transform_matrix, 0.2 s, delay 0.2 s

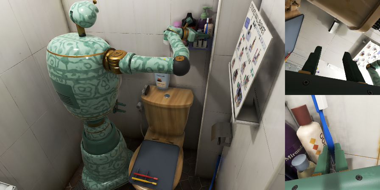R 525 -526 786, 70 -69 -18, -71 -71 -1, 11. L 263 -31 215, 16 -99 1, 26 5 96, 45. Base. Camera -608 -885 1228, 64 49 -60, 56 -83 -7
right matrix: 0.124 -0.707 0.696 0.525 -0.133 -0.707 -0.694 -0.526 0.983 -0.006 -0.182 0.786; gripper: 0.011
left matrix: 0.952 0.261 0.162 0.263 0.154 0.048 -0.987 -0.031 -0.265 0.964 0.006 0.215; gripper: 0.045
base: 0.000 0.000 0.000

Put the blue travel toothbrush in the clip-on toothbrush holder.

right matrix: 0.124 -0.707 0.696 0.525 -0.132 -0.707 -0.694 -0.526 0.983 -0.006 -0.182 0.783; gripper: 0.000
left matrix: 0.952 0.261 0.162 0.263 0.154 0.049 -0.987 -0.031 -0.265 0.964 0.006 0.215
